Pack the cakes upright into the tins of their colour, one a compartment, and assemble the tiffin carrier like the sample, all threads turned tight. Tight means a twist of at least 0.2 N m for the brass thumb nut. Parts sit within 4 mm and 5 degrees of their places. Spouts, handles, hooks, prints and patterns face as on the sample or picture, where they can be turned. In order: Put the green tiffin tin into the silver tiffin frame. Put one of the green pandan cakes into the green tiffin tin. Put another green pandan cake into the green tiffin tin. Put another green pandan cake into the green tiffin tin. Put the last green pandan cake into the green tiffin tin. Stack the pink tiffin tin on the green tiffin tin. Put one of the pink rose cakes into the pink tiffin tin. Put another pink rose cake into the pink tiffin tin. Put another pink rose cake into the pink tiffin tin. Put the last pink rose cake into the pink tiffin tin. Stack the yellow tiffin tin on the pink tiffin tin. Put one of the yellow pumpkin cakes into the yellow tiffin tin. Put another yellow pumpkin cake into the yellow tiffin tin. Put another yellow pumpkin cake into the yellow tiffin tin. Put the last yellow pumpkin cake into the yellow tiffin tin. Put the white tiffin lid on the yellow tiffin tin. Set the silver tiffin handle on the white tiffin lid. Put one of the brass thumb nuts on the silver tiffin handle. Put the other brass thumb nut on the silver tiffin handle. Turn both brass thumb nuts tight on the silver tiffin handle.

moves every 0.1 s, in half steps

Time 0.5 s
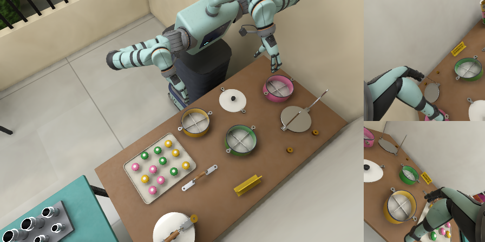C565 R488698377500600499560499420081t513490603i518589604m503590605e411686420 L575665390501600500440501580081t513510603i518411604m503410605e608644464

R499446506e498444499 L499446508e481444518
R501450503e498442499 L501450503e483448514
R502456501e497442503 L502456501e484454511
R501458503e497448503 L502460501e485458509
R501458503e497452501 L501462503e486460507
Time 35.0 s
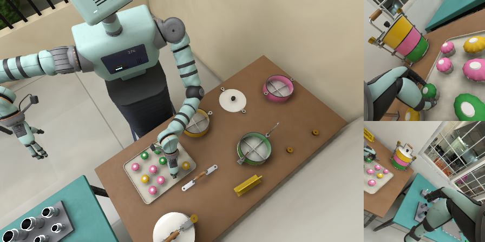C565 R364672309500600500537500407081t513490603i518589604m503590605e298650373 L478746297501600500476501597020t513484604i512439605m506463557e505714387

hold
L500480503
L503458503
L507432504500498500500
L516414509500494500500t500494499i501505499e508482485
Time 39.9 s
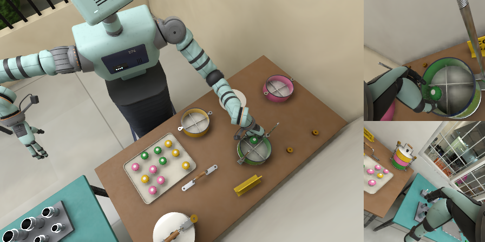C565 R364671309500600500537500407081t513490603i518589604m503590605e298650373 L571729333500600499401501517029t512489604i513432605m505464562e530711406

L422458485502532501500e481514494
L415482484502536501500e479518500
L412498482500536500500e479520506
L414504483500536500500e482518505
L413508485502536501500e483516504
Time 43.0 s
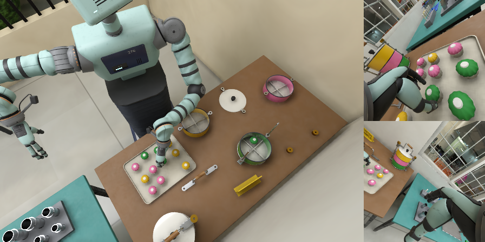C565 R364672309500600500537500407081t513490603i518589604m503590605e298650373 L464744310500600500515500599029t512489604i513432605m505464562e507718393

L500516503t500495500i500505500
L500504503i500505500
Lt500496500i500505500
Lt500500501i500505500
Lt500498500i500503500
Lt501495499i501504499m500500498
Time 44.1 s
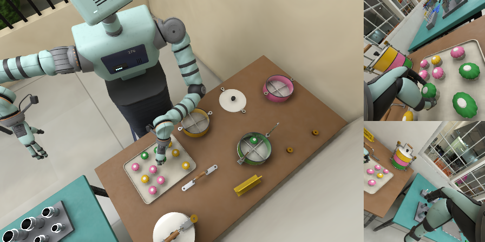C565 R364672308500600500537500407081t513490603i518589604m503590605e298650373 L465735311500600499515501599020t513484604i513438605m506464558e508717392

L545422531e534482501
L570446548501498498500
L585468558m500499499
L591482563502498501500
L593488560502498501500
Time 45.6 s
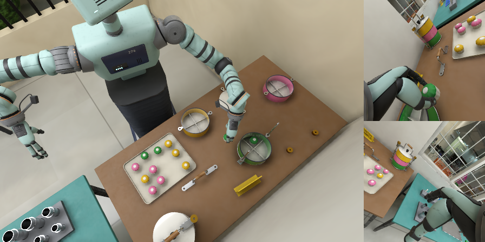C565 R364672309500600500537500407081t513490603i518589604m503590605e298650373 L544720330499600500509500600019t513482604i513440606m506463556e541705420

L603492479
L601510482498498499500
L587534486
L553564491500498497500
L522584496
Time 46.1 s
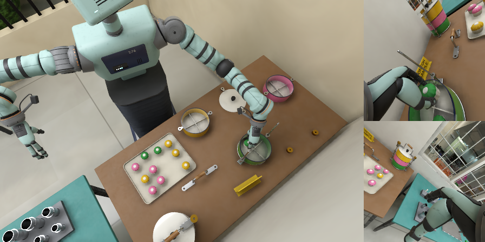C565 R364672309500600500537500407081t513490603i518589604m503590605e298650373 L566730325499600500508500600018t513482604i513440606m506463556e542701413

L506574500
L499548502
L496522502
hold
hold
hold
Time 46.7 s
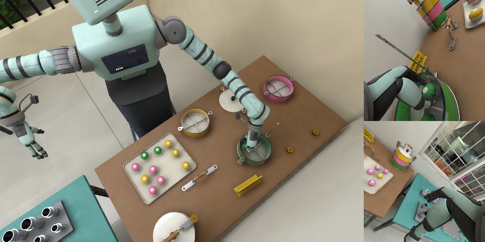C565 R364672309500600500537500407081t513490603i518589604m503590605e298650373 L566739325500600500507500600018t513482604i513440606m506463556e539705413

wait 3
L499498502
hold
L499496502
hold
L499498502
L499506502
L499516502e490510494
L500516503
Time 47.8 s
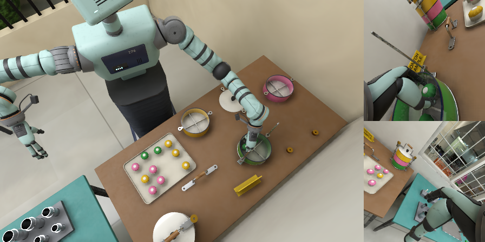C565 R364672309500600500537500407081t513490603i518589604m503590605e298650373 L566742325500600500507500600018t513482604i513440606m506463556e538707413

L500514503t501495499i500505499
Lt500498500i500502500
Lt500501500i500499500
Lt500501500i500498500
Lt500502500i500498500
Lt500503500i500498500
Lt500506500i500494500m500500501
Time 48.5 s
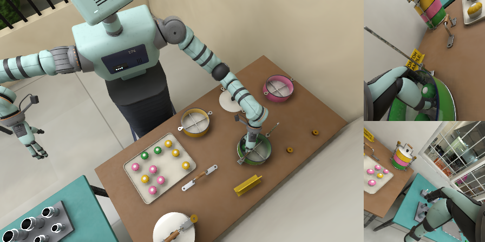C565 R364672309500600500537500407081t513490603i518589604m503590605e298650373 L566744325500600500507500600022t512485605i513437606m506463556e538707413

Lm500501503
Lt500503500m500501504
Lm500500504
L499492502m500500503
L499478502
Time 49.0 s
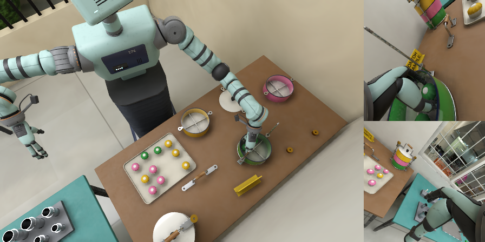C565 R364672309500600500537500407081t513490603i518589604m503590605e298650373 L566743325500600500507500600029t512489605i513432606m506463561e538707413

L495458503m500500501
L481434507500500503500
L464424511500500506500t501501500i500499500m500500501
L437436517501500508500
L418456521501502511500t500501500
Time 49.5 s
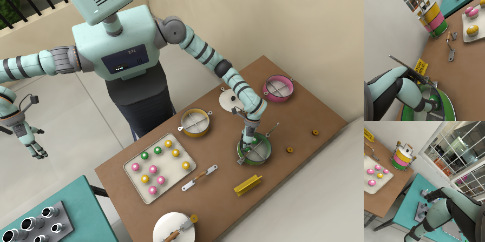C565 R364672309500600500537500407081t513490603i518589604m503590605e298650373 L557728327497600500507500600030t513490605i513431606m505463562e541705416

L407480525502502513500
L401496525502502513500e484526521
L400504524501502514500
L400508524501502514500
L401508525501502514500
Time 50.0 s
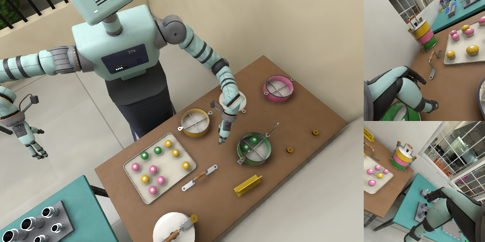C565 R364672309500600500537500407081t513490603i518589604m503590605e298650373 L530727333486599501509500600030t513490605i513431606m505463562e538711423

L401508525501502514500e477528511
L399508521501502514500e472530505
L399508518502502513500e470526501
L400508511502504513500e467524492
L400508503501504514500e462526483
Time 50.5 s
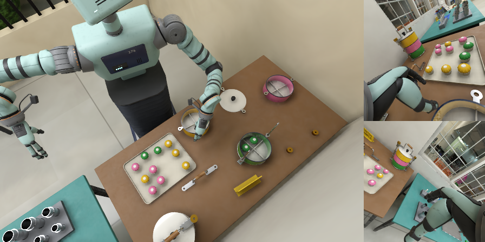C565 R364671309500600500537500407081t513490603i518589604m503590605e298650373 L502729338475597503511500599030t513490605i513431606m505463562e530718425

L400508493501502514500e460528473
L401508483501502514500e454526465
L403510474501502514500e449522458
L406508468502502513500e446516455
L410508464501502511500e442514454
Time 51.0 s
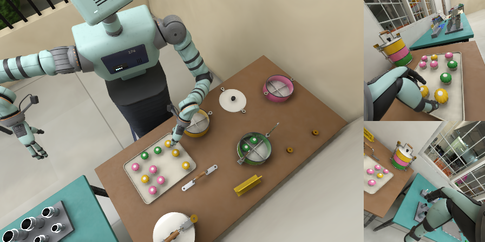C565 R364672308500600500537500407081t513490603i518589604m503590605e298650373 L474733332463593505513499599030t513490605i513431606m505463562e517725415

L409508461499502513500
L409510461499502513500
L412508461501500511500
L415508460501500511500e474484451
L425512467501502511500e500476452
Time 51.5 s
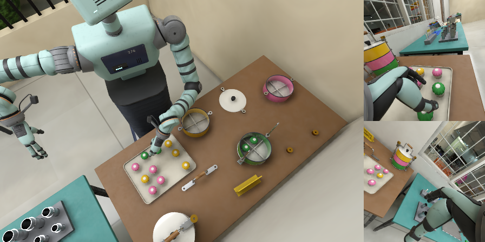C565 R363672309500600500537500407081t513490603i518589604m503590605e298650373 L448736320454588507514499599030t513490605i513431606m505463562e503725401

L455518479e501484472
L481520491e504492490
hold
L502500501499500502500
L502498501
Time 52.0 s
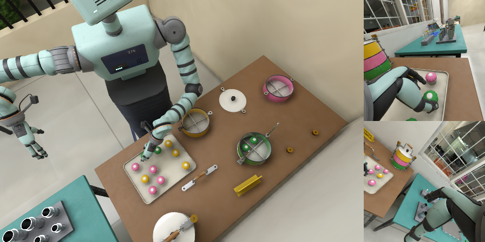C565 R364672309500600500537500407081t513490603i518589604m503590605e298650373 L441739317451587508515500599030t513490605i513431606m505463562e504722398

hold
hold
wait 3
L503496503
hold
hold
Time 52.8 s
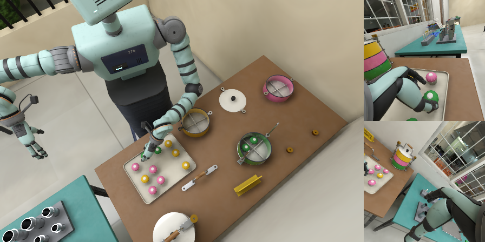C565 R364672309500600500537500407081t513490603i518589604m503590605e298650373 L441739317451587507515500599030t513490605i513431606m505463562e504722398

L502510504t500499500i500501500
L503524503t500496500i500503500m500500499
L502528501t500494499i500505499m500500497
L502526501t500498500i500502500m499500500
L500514503t500495499i500505499m500500499
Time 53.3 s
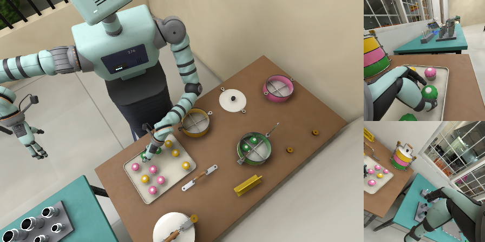C565 R364672309500600500537500407081t513490603i518589604m503590605e298650373 L442746317451587508515500599024t513486604i513435605m505463561e503724400

L500504503t500497500i500504500m500500502
Lt500496500i500505500
Lt500498500i500502500m500500501
Lt500496500i500504500m500500498
Lm500500497
L502494501t500494499i500506499
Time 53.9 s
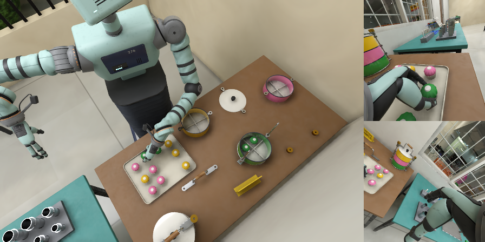C565 R364672309500600500537500407081t513490603i518589604m503590605e298650373 L442747317451587507515500599021t513484604i513437606m505463560e503724400

L502480501i501506499m500500497
L503460503t500494499i501506499
L507432504500498500500m500500497
L516410503500494500500
L543412503500484500500
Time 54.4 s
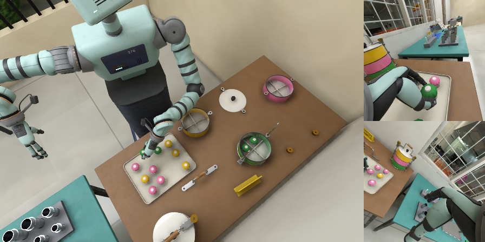C565 R364672309500600500537500407081t513490603i518589604m503590605e298650373 L445730317451587505511500599020t513483604i513439605m505463556e506721396

L570426502500474500500
L588442503500470500500
L598454503500466500500
L601460503500464500500
L602460502500464500500e534492519
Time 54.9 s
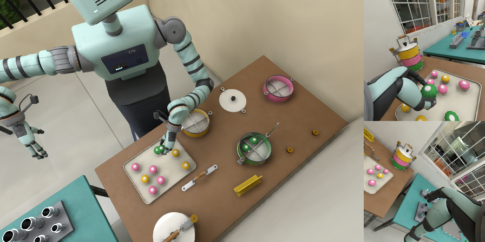C565 R364672309500600500537500407081t513490603i518589604m503590605e298650373 L470716317451587490480500598019t513483604i513439605m505463556e518717400

L602460502500464500500
L601462503500462500500
L601462503500462500500
L601460503500464500500
L601460503500464500500
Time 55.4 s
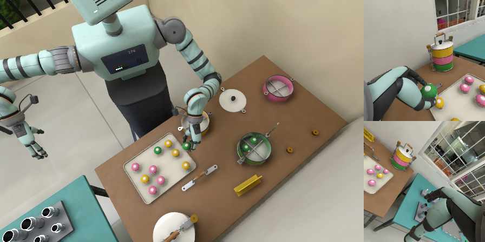C565 R364672309500600500537500407081t513490603i518589604m503590605e298650373 L498706316457586473447500585019t513483604i513439605m505463556e527713404

L599460502500464500500
L599460502501464498500
L601462500501462498500
L601466500498462499500e518480497
L601468503498464499500e515480498
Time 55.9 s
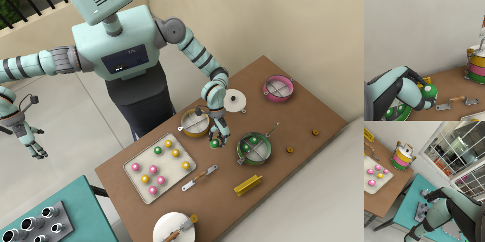C565 R364672309500600500537500407081t513490603i518589604m503590605e298650373 L527696316469586460421500561019t513483604i513439605m505463556e535706405

L602472502500464500500
L603478500500462500500
L605486501500462497500
L605492501500462497500
L605496501500462500500
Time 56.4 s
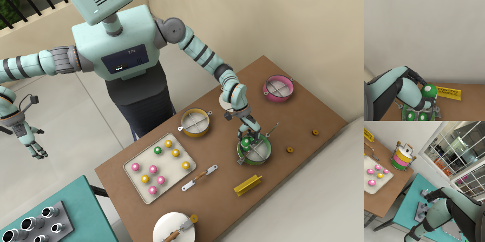C565 R364672309500600500537500407081t513490603i518589604m503590605e298650373 L557692315485586452404499529019t513483604i513439605m505463556e540699404

L601504500500464500500
L589530501500468497500
L574556501500474497500
L543584500501486498500
L514602502
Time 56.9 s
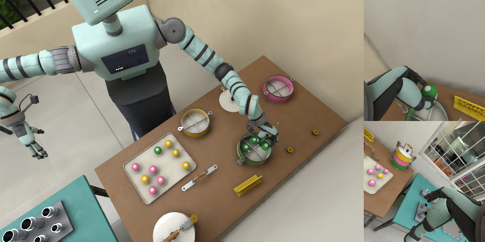C565 R364672309500600500537500407081t513490603i518589604m503590605e298650373 L576707315496587451400499508019t513483604i513439605m505463556e540699405

L503606503498498499500e489534528
L499606502e489530525
L497604503e486528517
L497596503t501495499i500505499e484526510
L499572502e488518505
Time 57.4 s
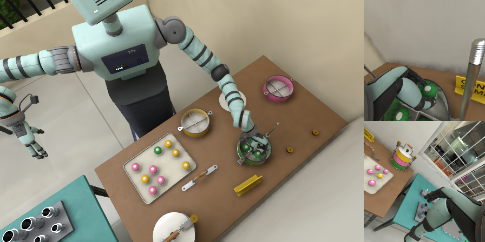C565 R364672309500600500537500407081t513490603i518589604m503590605e298650373 L576735315496587450400500507018t513482604i513439605m505463556e537707411

L499544502
L499520504
hold
hold
hold
L500496500
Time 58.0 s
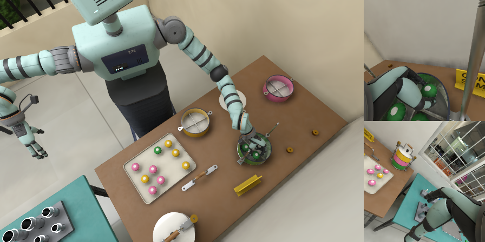C565 R364672309500600500537500407081t513490603i518589604m503590605e298650373 L576740315496587450400500507018t513482604i513440605m505463556e536709412

hold
L500498503
L500506503
L499514502
L499518502
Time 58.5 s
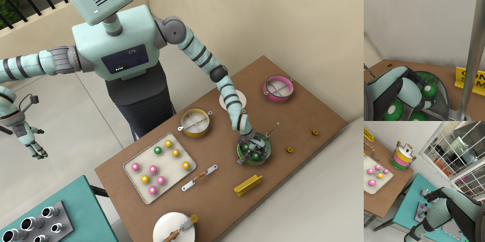C565 R364672309500600500537500407081t513490603i518589604m503590605e298650373 L576742315496587450400500507018t513482604i513440605m505463556e535709411

L502514501t500497500i500504500
L500506500t500499500i500501500
L499498502t500501500i500499500
Lt500501500
Lt500502500i500498500
Lt500502500i500498500
Lt500504500i500496500
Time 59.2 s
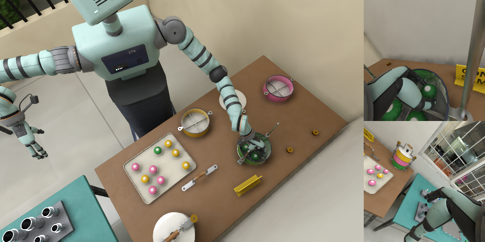C565 R364672309500600500537500407081t513490603i518589604m503590605e298650373 L576744315496587450400500507023t513486604i512436605m505463556e535710411

hold
Li500497500m500500502
L500494503t500502500m500500504
L499478502m500500504
L493460505501504498500m500500504
L471444512505512497500
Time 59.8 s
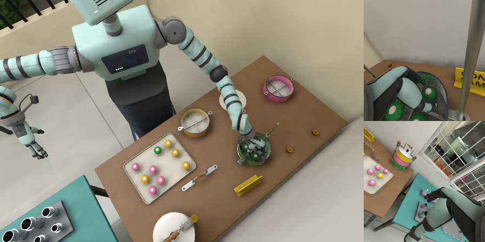C565 R364672309500600500537500407081t513490603i518589604m503590605e298650373 L575740315496587450400500508027t513489604i512433605m505464561e536709412

L449438519510520495500t500502500i500498500
L431456525511526494500e510500528
L421480527512532492500
L417492528515534492500
L414496528515534492500
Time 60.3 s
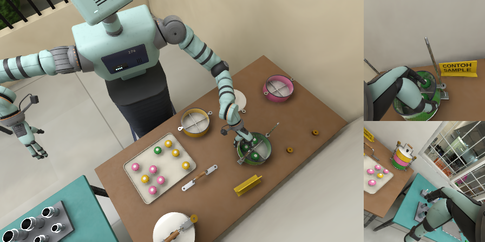C565 R364672309500600500537500407081t513490603i518589604m503590605e298650373 L556731322492592462406505533030t513490604i512431605m505464562e537710419

L414498528515534492500
L417496528515534492500
L416496530515534492500
L414496528515534492500e502498504
L414498528517534493500
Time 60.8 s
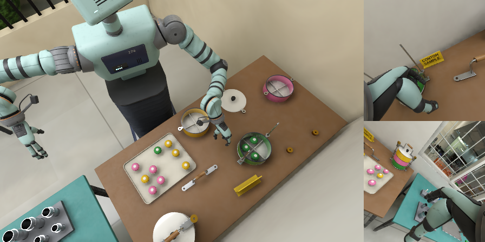C565 R364672309500600500537500407081t513490603i518589604m503590605e298650373 L533730330491597478422507562030t513490604i512431605m505464562e537712423

L415498527517534493500
L414496523514534493500
L413496517512534492500
L411496510512534489500
L411496505511534488500
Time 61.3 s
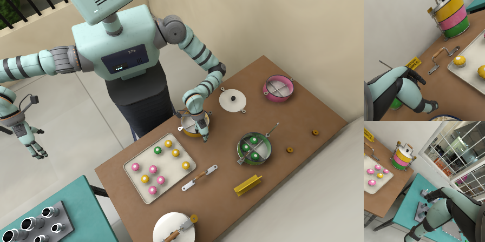C565 R364672309500600500537500407081t513490603i518589604m503590605e298650373 L509730335496600493446503584030t513490604i512431605m505464562e534714418

L412496500508534488500
L413494496508534488500
L414494489506534487500
L415496482505534486500e468494440
L415496479503532484500e465490437
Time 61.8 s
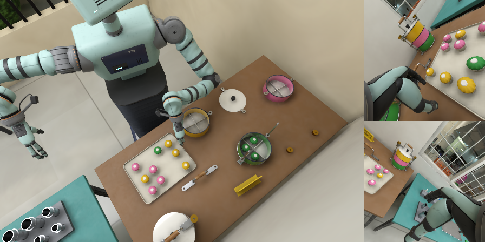C565 R364672309500600500537500407081t513490603i518589604m503590605e298650373 L485730332509600499477503597030t513490604i512431605m505464562e525714404

L415494479503532484500
L413494477503534487500
L416500477503534487500
L424522481501530487500
L437540484501524490500
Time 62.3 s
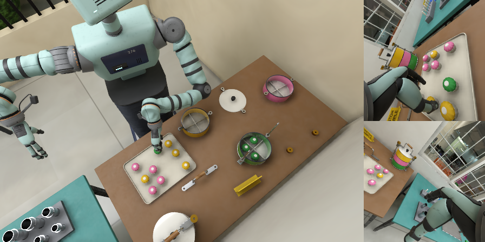C565 R363672308500600500537500407081t513490603i518589604m503590605e298650373 L461732326523597497508501600030t513490604i512431605m505464562e513712389

L463542491501516496500
L489534498500506500500
L500516503
L503502503
L502498501
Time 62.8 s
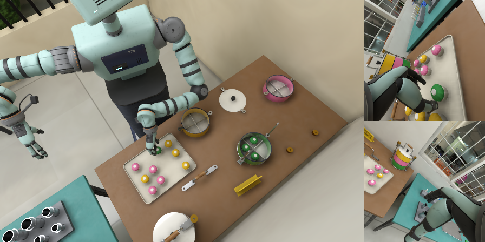C565 R364672309500600500537500407081t513490603i518589604m503590605e298650373 L456739324525597496515500599030t513490604i512431605m505464562e511712388

L502498501500500500500
hold
hold
L500510503t500498500i500501500e504496498
L500522503t500499500
L502526501
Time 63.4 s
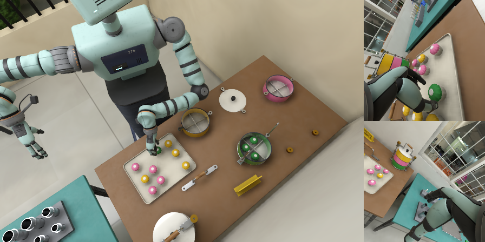C565 R364672309500600500537500407081t513490603i518589604m503590605e298650373 L456742324526597496515500599029t513489604i512432605m505464562e511712388

L502526501t500497500i500503500
L500516503t500495500i500505500
Li500505500
Lt500496500i500505500
Lt500496500i500505500
L503498503t500497500i501503500
